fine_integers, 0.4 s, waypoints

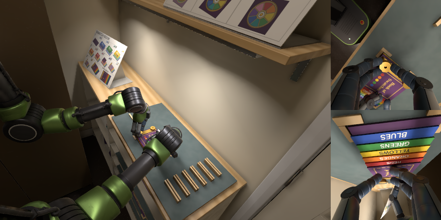R 561 115 937, -4 67 -74, -100 -6 1, 15, tips 0 -16 145, 12 16 147, -12 16 147. L 503 190 932, -1 0 -100, 77 64 -1, 15, tips 0 17 144, 12 -15 146, -12 -14 145. Camera 263 -350 1527, 44 66 -61, 87 -48 11
56079,11537,93663,-18483,17524,7187,1531,0,-1650,14504,1151,1582,14662,-1152,1601,14674,50296,19042,93156,-13346,-28348,111,1500,0,1741,14380,1151,-1498,14577,-1151,-1438,14539

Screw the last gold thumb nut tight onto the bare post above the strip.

56056,11579,93315,-18500,17518,7154,1582,0,-1655,14501,1151,1645,14741,-1151,1609,14669,50389,19052,93194,-20756,-23674,26,1364,0,1794,14323,1152,-1597,14586,-1151,-1543,14564
